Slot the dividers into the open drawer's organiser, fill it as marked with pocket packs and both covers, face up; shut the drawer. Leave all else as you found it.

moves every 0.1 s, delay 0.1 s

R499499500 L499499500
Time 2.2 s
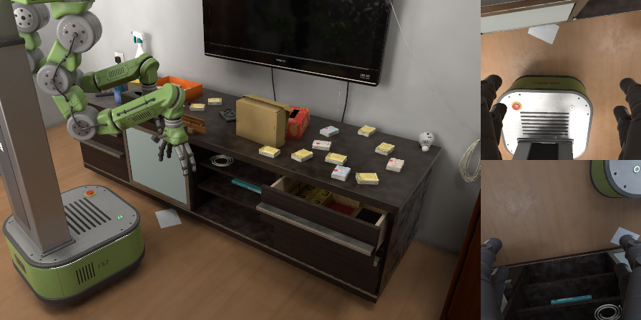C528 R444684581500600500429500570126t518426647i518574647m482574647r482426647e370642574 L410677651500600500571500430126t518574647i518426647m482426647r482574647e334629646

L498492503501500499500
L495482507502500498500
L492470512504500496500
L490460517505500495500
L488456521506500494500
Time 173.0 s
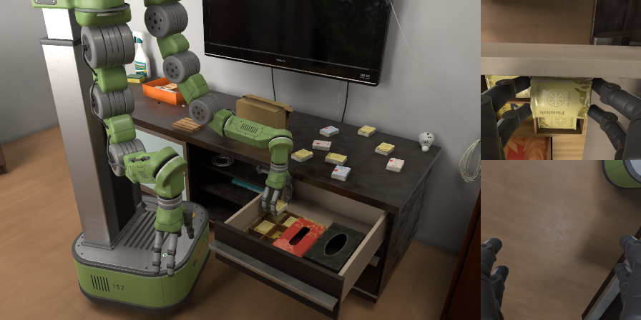C528 R460684461500600500523500597126t518426647i518574647m482574647r482426647e419647521 L534721566499600500559500581066t518540647i518459647m482459647r482541647e470641604

L499514501
L499509501t500501500i500500499m500500499r500500499
Lt500503500i500497500m500497500r500503500
L500499500t500505500i500495500m500496500r500505500
Lt500505500m500496500
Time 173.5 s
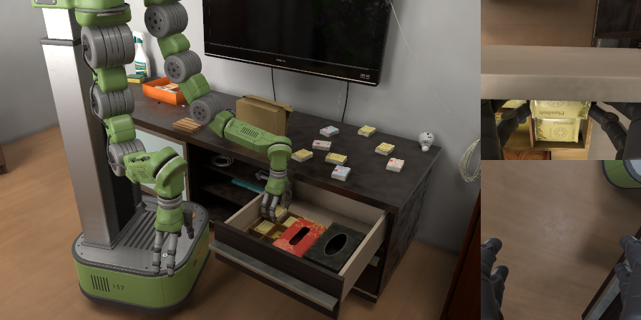C528 R460684461500600500523500597126t518426647i518574647m482574647r482426647e419647521 L534725566500600500559500581073t518544647i518456647m482456647r482544647e471641604

Lt500503500
Lt500501500
hold
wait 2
L500486501t500503500i500497500m500497500r500504500
L500472501
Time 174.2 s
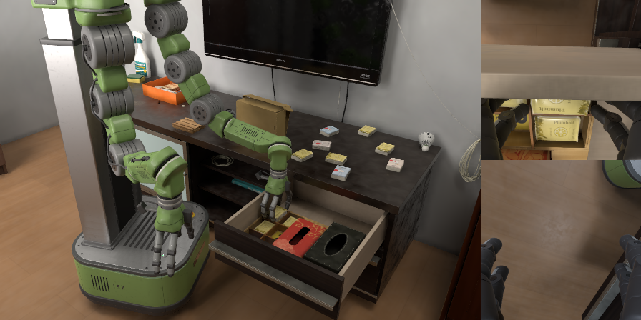C528 R460684461500600500523500597126t518426647i518574647m482574647r482426647e419647521 L534724566499600500559500581076t518546647i518454647m482454647r482545647e470641604

L500458500
L499448500
L499445500
L500448500
L500459500
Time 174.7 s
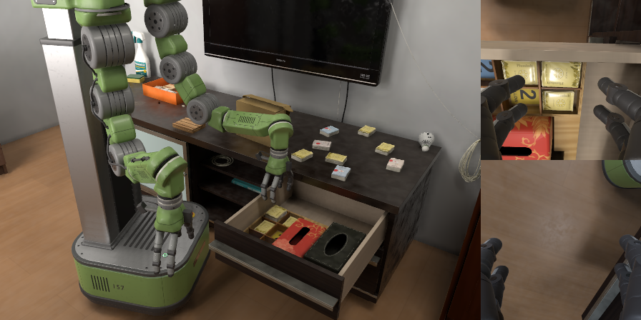C528 R460684461500600500523500597126t518426647i518574647m482574647r482426647e419647521 L534697566500600500558500581081t518549647i518452647m482451647r482549647e468640606

L500471500
L500484500
hold
L499499501
hold
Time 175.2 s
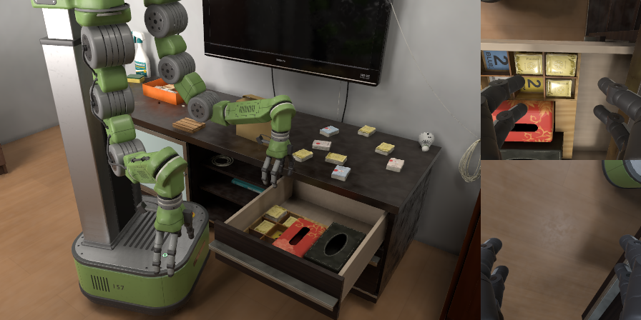C528 R460684461500600500523500597126t518426647i518574647m482574647r482426647e419647521 L534689566500600500558500581081t518549647i518452647m482451647r482549647e469639605

B501500499
B506500495
B516499486
B527498475
B538497465
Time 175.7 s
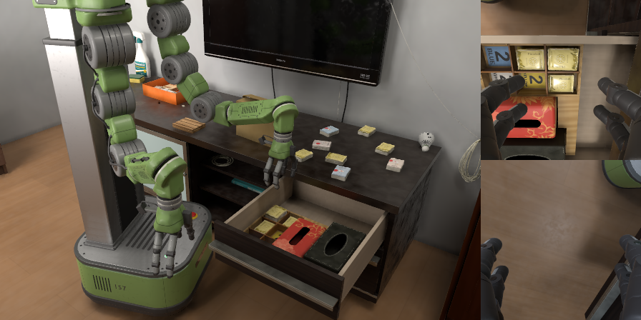C528 R461684458500600500527500596126t518426647i518574647m482574647r482426647e422647519 L539688559500600500562500579081t518549647i518452647m482451647r482549647e476639600

B547496457
B553495452
B556495448
B557495447
B557495447
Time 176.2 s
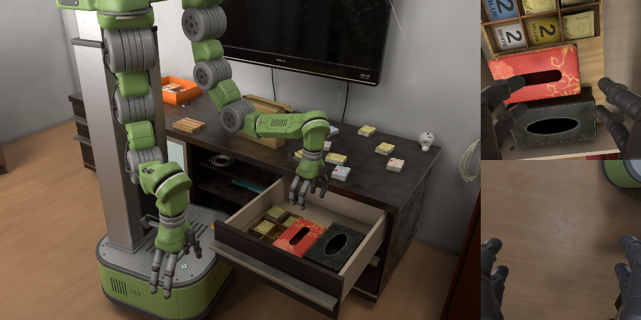C528 R465684437500600500546500589126t518426647i518574647m482574647r482426647e438647507 L562689521500600500576500565081t518549647i518452647m482451647r482549647e505639577

B554495450
B549496454
B542496461
B532497470
B522499480
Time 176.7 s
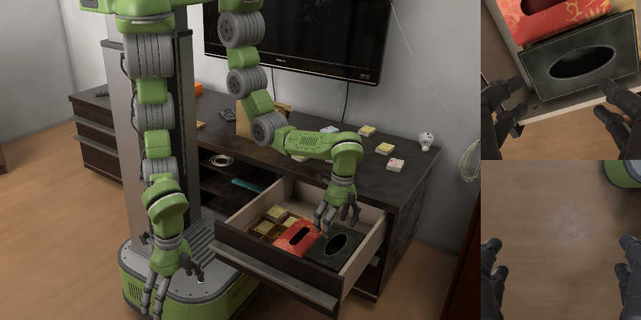C528 R465684423500600500558500582126t518426647i518574647m482574647r482426647e449647494 L573689492499600500585500553081t518549647i518452647m482451647r482549647e527639553

B511500490
hold
hold
hold
hold
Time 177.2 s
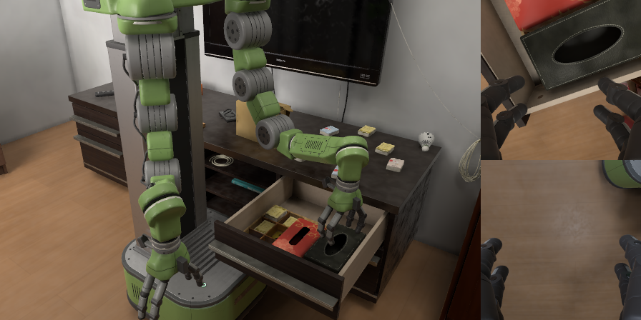C528 R464684422500600500559500581126t518426647i518574647m482574647r482426647e450647493 L574689489500600500586500552081t518549647i518452647m482451647r482549647e529639550

hold
hold
hold
L505495511500499500500
L511490523500497500500
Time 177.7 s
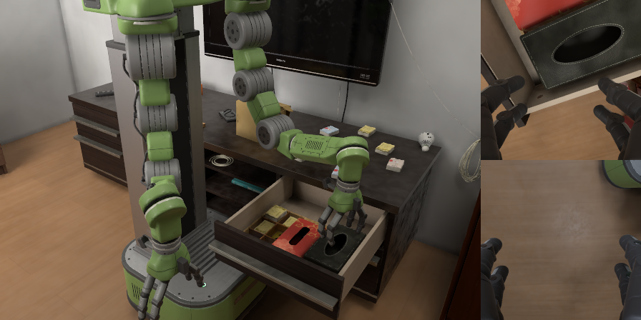C528 R464684421500600500559500581126t518426647i518574647m482574647r482426647e450647493 L575688490500600500585500552081t518549647i518452647m482451647r482549647e529639551

L518486534500495500500
L522483542500494500500
L526483549500493500500
L529484552500493500500
L531485553501493500500
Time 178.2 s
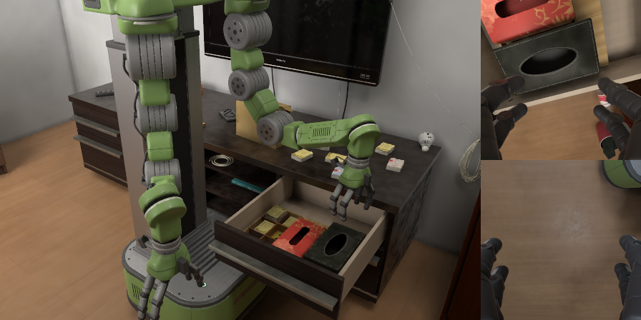C528 R464684421500600500559500581126t518426647i518574647m482574647r482426647e450647493 L587680513500600499579501562081t518549647i518452647m482451647r482549647e530639561

L532487553501493500500
L533490554501492500500
L534493554501492500500
L535495553501493499500
L536496552501493499500
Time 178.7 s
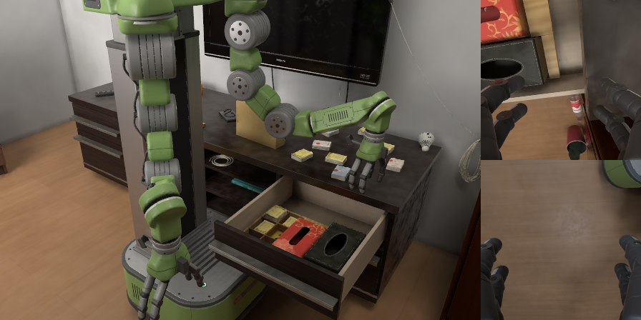C528 R464684421500600500559500581126t518426647i518574647m482574647r482426647e450647493 L608675544500600499569501573081t518549647i518452647m482451647r482549647e537636568

L536498552501493500500
L536500552501493500500
L536500552501492499500
L536499552500492499500
L536499551500493499500
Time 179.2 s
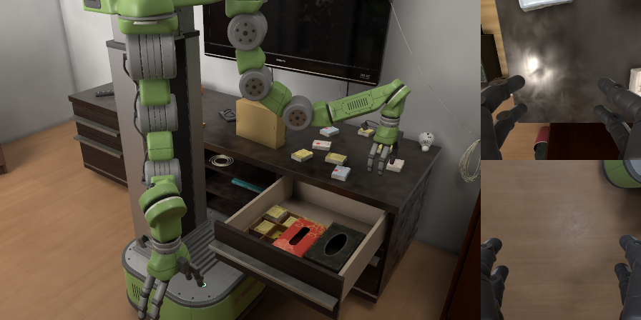C528 R464684421500600500559500581126t518426647i518574647m482574647r482426647e450647493 L626675569499600499559501581081t518549647i518452647m482451647r482549647e552631576

L536499550501493499500
L533499546501493499500
L528498541500494499500
L522498532500496498500
L516499522501497498500
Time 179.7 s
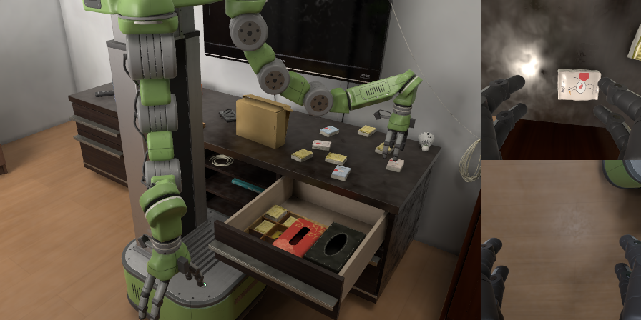C528 R465684421500600500559500581126t518426647i518574647m482574647r482426647e450647493 L642675593499600499550501587081t518549647i518452647m482451647r482549647e567622586

L508499511
hold
hold
hold
L501511498
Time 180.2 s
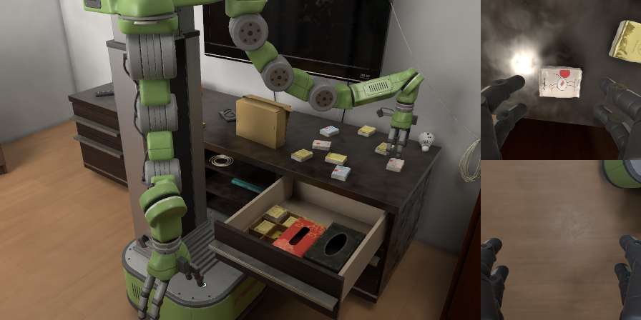C528 R465684421500600500559500581126t518426647i518574647m482574647r482426647e450647493 L645675595500600500548500587081t518549647i518452647m482451647r482549647e568620587

L503523498500501500500
L502526498
L502522498500501499500
L501520499500501499500
L500518500
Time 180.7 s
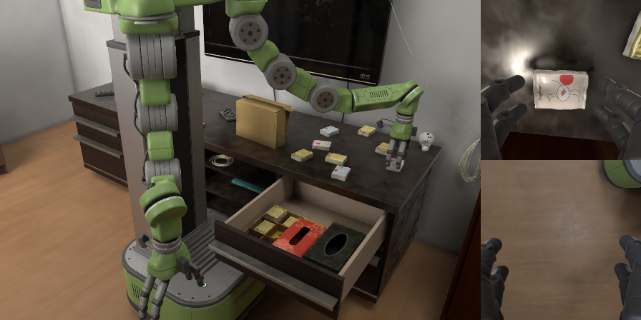C528 R465684421500600500559500581126t518426647i518574647m482574647r482426647e450647493 L646689595500600500550500587081t518549647i518452647m482451647r482549647e569621587

L499511500
hold
hold
Lt500496500i500502500m500503500r500498500
Lt500491500i500508500m500508500r500492500
Lt500489500i500511500m500511500r500489500
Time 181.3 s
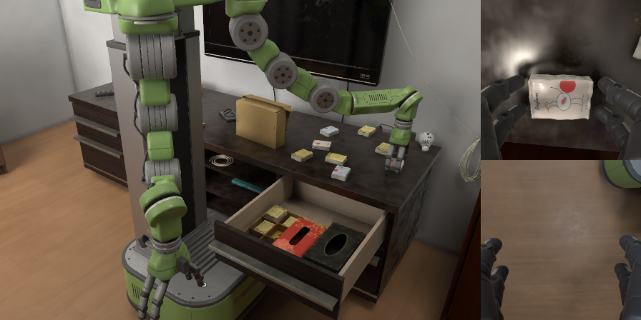C528 R465684421500600500559500581126t518426647i518574647m482574647r482426647e450647493 L646690594500600500550500587078t518547647i518453647m482453647r482548647e569622587

Lt500501500i500501500m500501500r500499500
Lt500499500i500502500m500502500r500498500
Li500502500m500502500r500498500
hold
hold
Lm500502500
Lt500498500
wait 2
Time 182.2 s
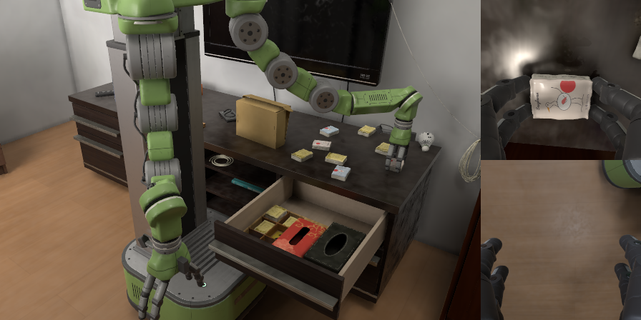C528 R465684421500600500559500581126t518426647i518574647m482574647r482426647e450647493 L646690595500600500550500587064t518540647i518460647m482460647r482541647e569622587

Lm500502500
Li500502500
L499499501
hold
Lr500498500
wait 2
L495488497
L490477492
L479476482
L467480471500501501500
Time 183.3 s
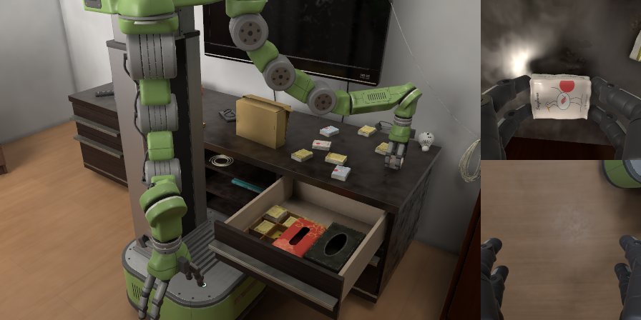C528 R465684422500600500559500581126t518426647i518574647m482574647r482426647e450647493 L643684592501600500550499587064t518540647i518460647m482460647r482540647e564626585

L459488464500502501500
L455494460
L453498458499501501500
L452499457499502501500
L452500458
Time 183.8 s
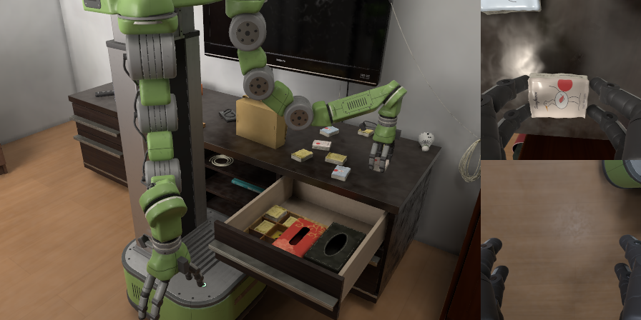C528 R464684421500600500559500581126t518426647i518574647m482574647r482426647e450647493 L618680570501600500552499585064t518540647i518460647m482460647r482540647e543637577

L452500459500501501500
L452500458500502501500
L453501458
L453504459499501501500
L453506459499501501500
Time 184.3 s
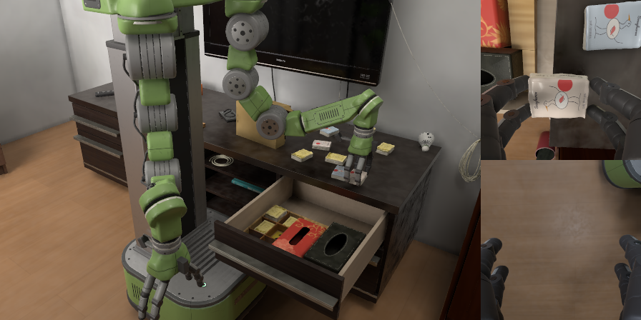C528 R464684421500600500559500581126t518426647i518574647m482574647r482426647e450647493 L595680550501600501554499584064t518540647i518460647m482460647r482540647e523642574

L453508459499502501500
L453511459
L453514460499502501500
L454516460
L455517460499501501500
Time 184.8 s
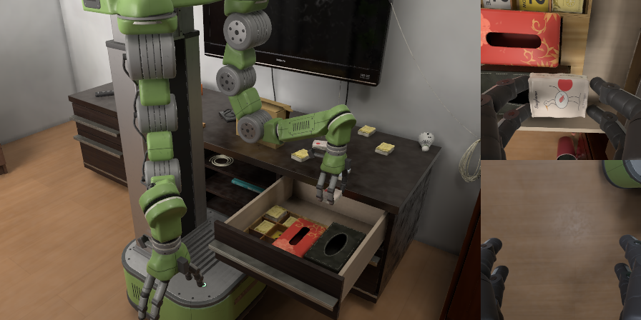C528 R464684421500600500559500581126t518426647i518574647m482574647r482426647e450647492 L570686528501600500557499582064t518540647i518460647m482460647r482540647e512646576

L456518461499501501500
L459517465499502501500
L464515469
L472512476499501501500
L480508483
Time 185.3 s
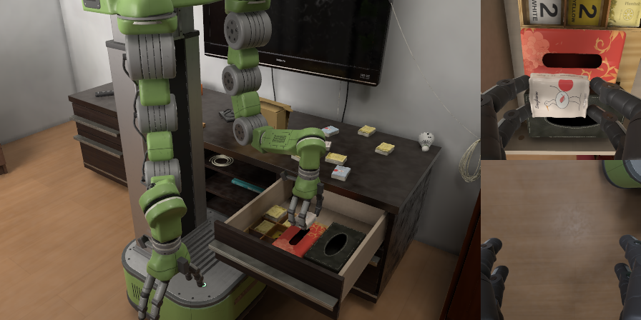C528 R464684421500600500559500581126t518426647i518574647m482574647r482426647e450647492 L549695510501600501559499581064t518540647i518460647m482460647r482540647e510648574

L489504491
L496501498
L499500501
hold
hold
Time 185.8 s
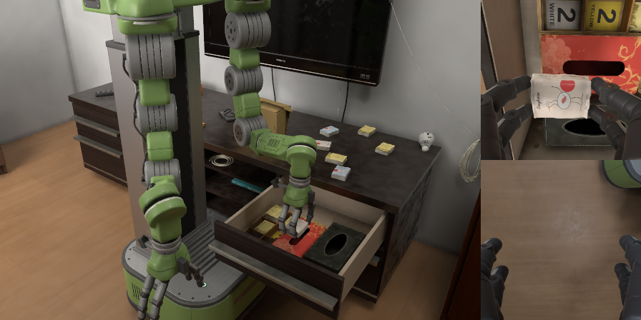C528 R464684421500600500559500581126t518426647i518574647m482574647r482426647e450647492 L545697506500600500559500581064t518540647i518460647m482460647r482540647e510648574

hold
hold
L500500501
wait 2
L500499500
hold
B495500500
B483500501
B467500501
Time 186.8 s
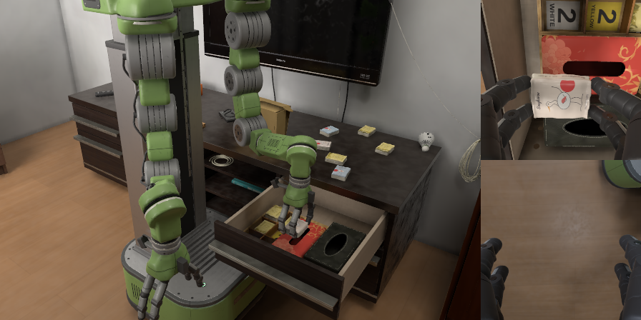C528 R462685424499600501559500581126t518426647i518574647m482574647r482426647e448647494 L542697509499600500559500581064t518540647i518460647m482460647r482540647e508648576

B455501501
B452501501
B458500502
B472500501
hold
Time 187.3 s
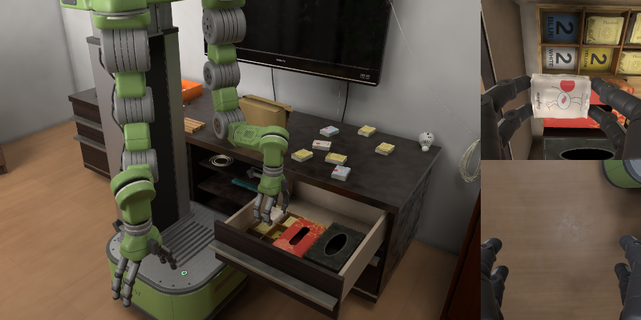C528 R445683437501600500559500581126t518426647i518574647m482574647r482426647e430647507 L524696522501600499558500581064t518540647i518460647m482460647r482540647e490648589

hold
hold
hold
hold
hold
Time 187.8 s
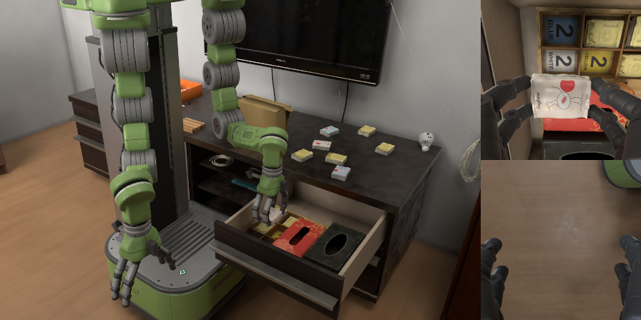C528 R446684436500600500559500581126t518426647i518574647m482574647r482426647e431647507 L525697521500600500558500581064t518540647i518460647m482460647r482540647e490648589

hold
hold
hold
hold
L498511501
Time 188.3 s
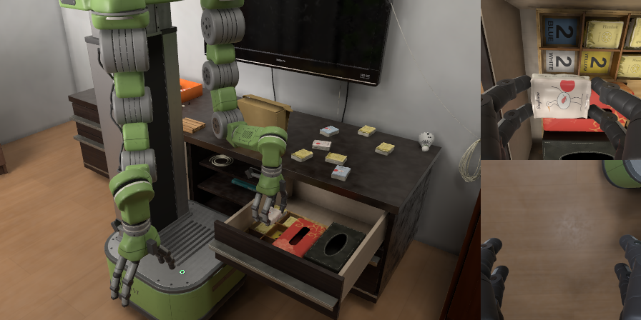C528 R445684436500600500559500581126t518426647i518574647m482574647r482426647e431647507 L525697521500600500558500581064t518540647i518460647m482460647r482540647e490648589

L497523502
L496533502
L496537502
L497533502
L497527502
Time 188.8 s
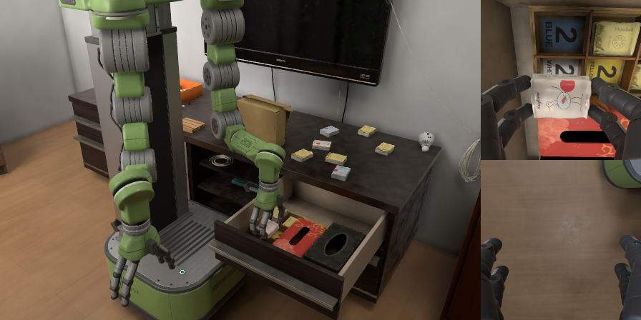C528 R445684436500600500559500581126t518426647i518574647m482574647r482426647e431647507 L523715522500600500558500581064t518540647i518460647m482460647r482540647e489650591

L498522502
L499518501
L500516501
L500515501i500502499
L500509501t500500499i500500499m500500499r500500499
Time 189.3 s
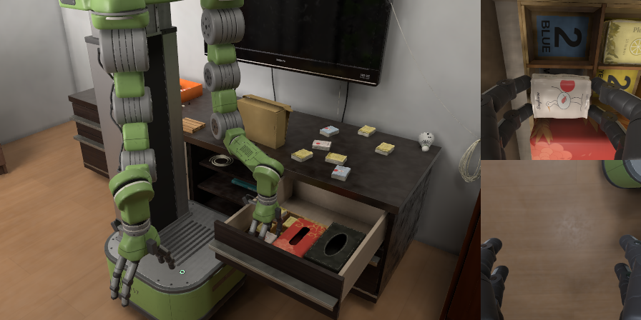C528 R445684436500600500559500581126t518426647i518574647m482574647r482426647e431647507 L523724522500600500558500581064t518540647i518460647m482460647r482540647e489650591

Lt500504500i500496500m500496500r500503500
Lt500506500i500494500m500494500r500505500
Lt500505500i500495500m500494500r500505500
Lm500497500
hold
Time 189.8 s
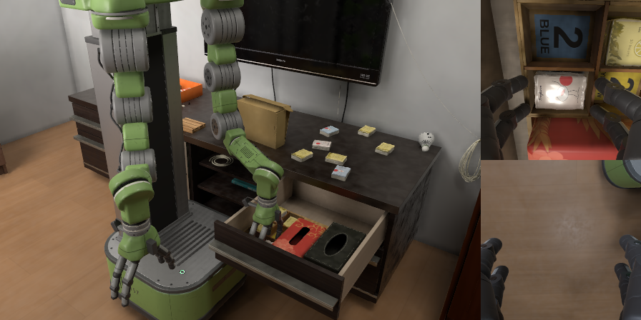C528 R445684436500600500559500581126t518426647i518574647m482574647r482426647e431647507 L523725522500600500558500581075t518546647i518455647m482454647r482545647e489650591

hold
L502487501
L505473503
L514463508
L524457512500501500500
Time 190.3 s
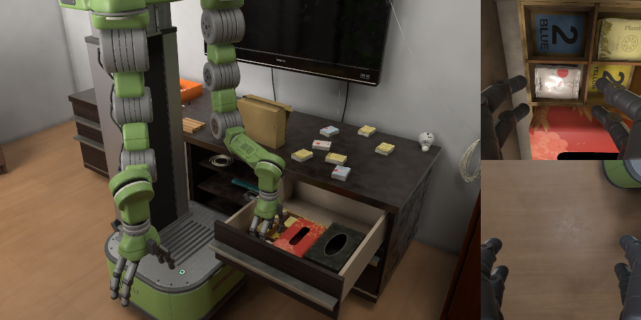C528 R445684436500600500559500581126t518426647i518574647m482574647r482426647e431647507 L526715524500600499558500581076t518546647i518454646m482454647r482546647e489650592

L535456516501502501500
L542457520502503501500
L546460522
L548462523501502500500
L549464526501503501500
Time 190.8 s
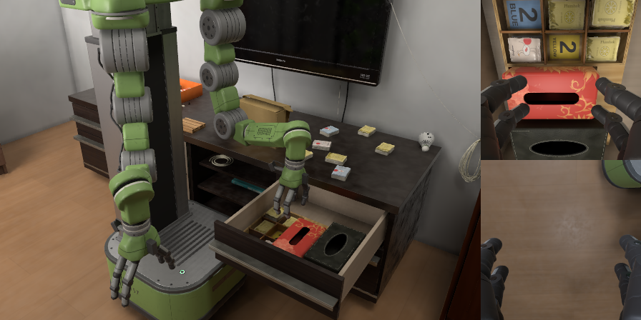C528 R445684436500600500559500581126t518426647i518574647m482574647r482426647e431647507 L548693534499600500562501579076t518546647i518454646m482454647r482546647e495647587

L549466530
L547471534502502500500
Re500501500 L546475538502503500500e524476498
L544479544501503500500
L542483548501503500500
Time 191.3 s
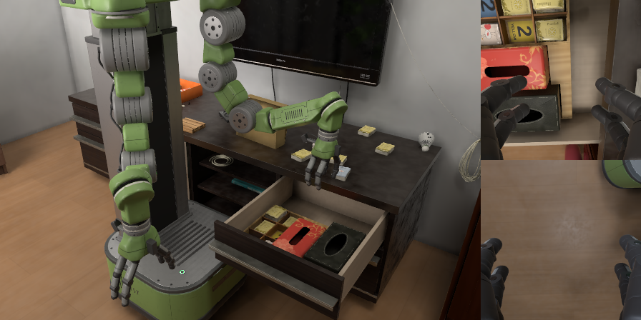C528 R445684436500600500559500581126t518426647i518574647m482574647r482426647e431647507 L574678553497600501566501576076t518546647i518454646m482454647r482546647e509637585

L538490551502503500500
L536494554502502500500
L533497557501502500500
L528499559501503500500
L524500561
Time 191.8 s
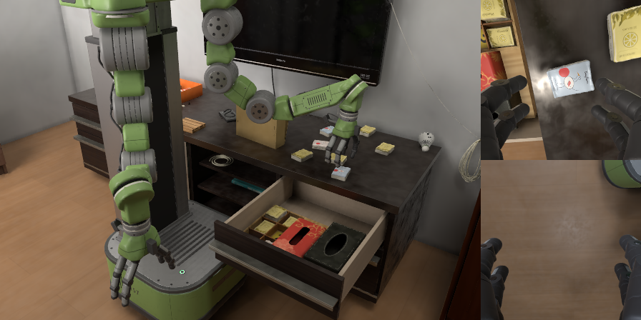C528 R445684436500600500559500581126t518426647i518574647m482574647r482426647e431647507 L593675582496600502569501572076t518546647i518454646m482454647r482546647e521632591

L520499562502502500500
L515499564502503500500
L511500564501503500500
L507500565501502500500
L503500565502502500500
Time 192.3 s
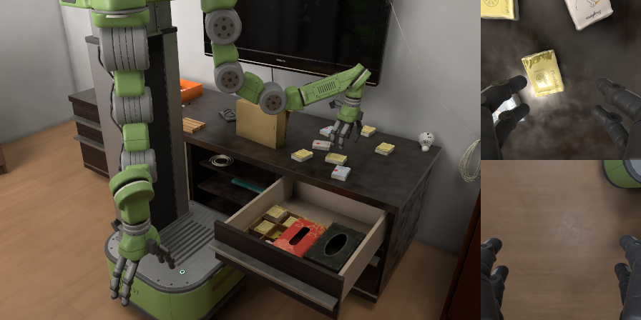C528 R445684436500600500559500581126t518426647i518574647m482574647r482426647e431647507 L601674616495600503572501569076t518546647i518454646m482454647r482546647e529628602

L498500565502503500500
L495499565
L494499564501502500500
L494500563502503500500
L495499559
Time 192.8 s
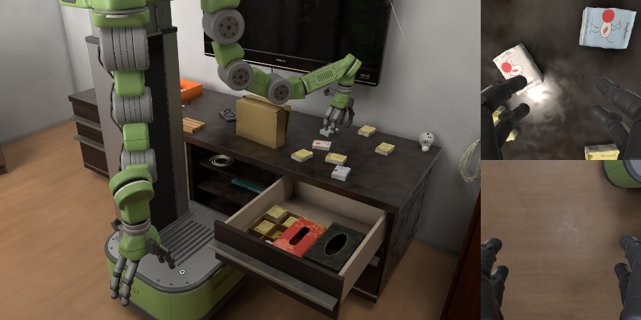C528 R445684436500600500559500581126t518426647i518574647m482574647r482426647e431647507 L599675651494600505575501566076t518546647i518454646m482454647r482546647e533624616

L495499552501502500500
L496499540
L497499528501501500500
L498499514
L499499504
